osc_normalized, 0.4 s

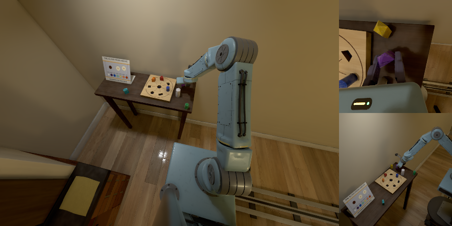R 656 222 56, 52 15 -84, 28 -96 0, 31. Camera 5 200 699, 48 11 -87, 23 -97 0

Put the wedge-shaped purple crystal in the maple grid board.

[-0.031, 0.138, 0.083, 0.006, 0.001, -0.434, 0.40]
